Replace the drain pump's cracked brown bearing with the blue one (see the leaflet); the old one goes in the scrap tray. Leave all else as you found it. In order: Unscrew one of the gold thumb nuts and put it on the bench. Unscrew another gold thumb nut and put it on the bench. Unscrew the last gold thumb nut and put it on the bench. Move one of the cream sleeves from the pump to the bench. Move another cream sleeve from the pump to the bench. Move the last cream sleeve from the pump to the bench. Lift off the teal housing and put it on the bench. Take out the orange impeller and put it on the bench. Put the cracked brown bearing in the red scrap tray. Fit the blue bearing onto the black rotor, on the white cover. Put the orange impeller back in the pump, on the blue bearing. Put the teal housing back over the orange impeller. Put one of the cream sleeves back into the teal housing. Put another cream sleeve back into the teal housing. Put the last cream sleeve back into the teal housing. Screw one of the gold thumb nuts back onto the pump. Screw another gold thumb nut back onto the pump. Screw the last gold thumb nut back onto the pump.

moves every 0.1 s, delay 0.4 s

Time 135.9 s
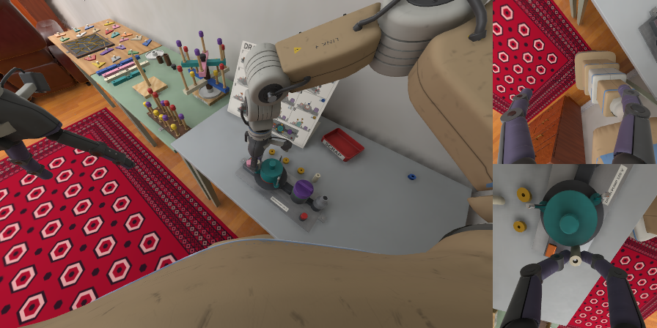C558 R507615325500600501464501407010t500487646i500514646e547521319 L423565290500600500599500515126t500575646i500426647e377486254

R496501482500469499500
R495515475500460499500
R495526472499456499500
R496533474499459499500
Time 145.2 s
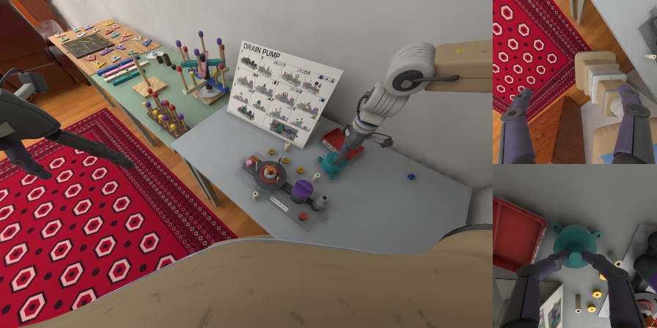C558 R579623335500600500444500417015t500484645i500516646e606527305 L423565290500600500599500515126t500575646i500426647e376487254

R498499501
hold
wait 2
R498504502
R498508502
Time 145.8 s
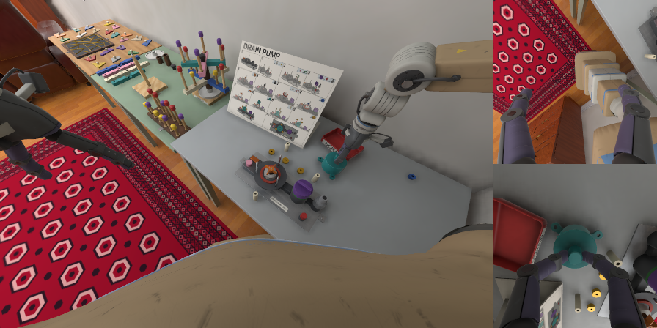C558 R579623335500600500444500417015t500484645i500516646e606527305 L423565290500600500599500515126t500575646i500426647e376487254

R498509502
R498508502
hold
R499502501
hold
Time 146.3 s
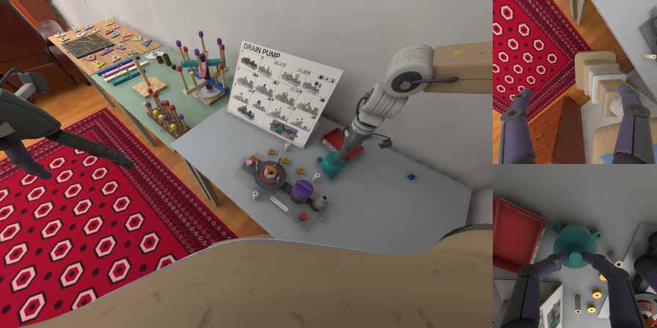C558 R579624335500600500444500417015t500484645i500516646e606528306 L423565290500600500599500515126t500575646i500426647e376487254

hold
R498501502499499500500t500515494i500477490
R498501502499498500500t500505498i500492497
R498500502t500499500i500501500
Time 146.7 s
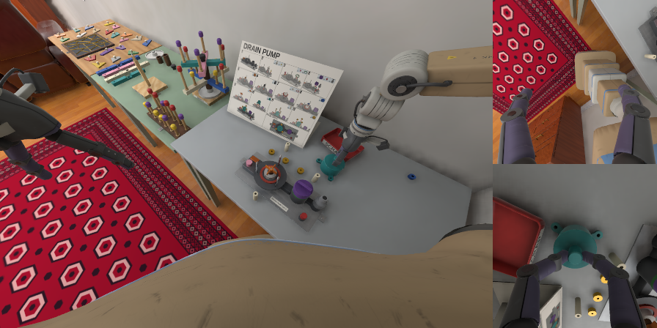C558 R579626335500600500444500417015t500484645i500516646e606528306 L423565290500600500599500515126t500575646i500426647e376487254

R498498502t500497500i500503500
R498490502t500495500i500504500
R495480501500499500500t500489500i500511500
R481475498500496500500t500491500i500509500
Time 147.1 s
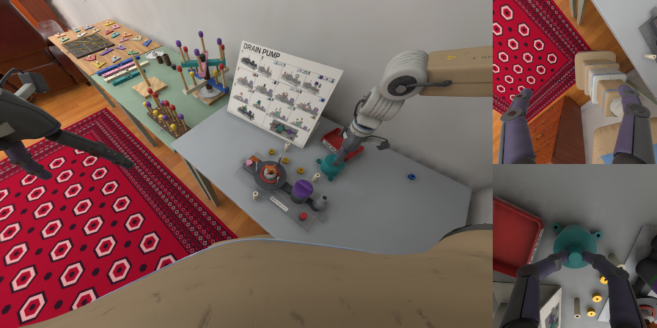C558 R579626335500600500445500416017t500483645i500517646e606528306 L423565290500600500599500515126t500575646i500426647e376487254

R465476496500492500500
R455480494499490499500
R449484493499488499500
R447488493500488500500e488490505
